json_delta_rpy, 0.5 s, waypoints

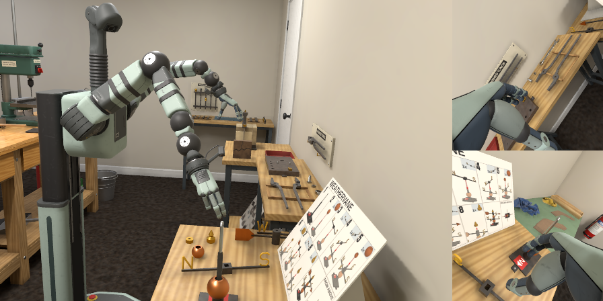R 530 -415 199, 35 9 -93, 24 -97 -1, 50, tips 12 8 105, 20 71 105, 5 71 105, -9 33 55. L 540 333 345, -1 0 -100, -98 17 1, 81, tips 13 10 103, 18 -89 104, 3 -89 105, -11 -90 102. Base. Camera 551 -1338 582, -1 97 -23, 100 2 5

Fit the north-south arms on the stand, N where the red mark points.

{"right": {"position": {"x": 14.4, "y": 12.3, "z": -146.0}, "rotation": {"roll": 0.0, "pitch": 0.0, "yaw": -2.3}, "thumb": {"thumb_x": -0.2, "thumb_y": -0.1, "thumb_z": 0.0}, "index": {"index_x": 0.0, "index_y": -0.2, "index_z": 0.0}, "middle": {"middle_x": -0.4, "middle_y": -0.1, "middle_z": 0.0}, "ring": {"ring_x": 0.0, "ring_y": -0.1, "ring_z": 0.0}}, "left": {"position": {"x": 0.0, "y": -0.2, "z": 0.1}}}
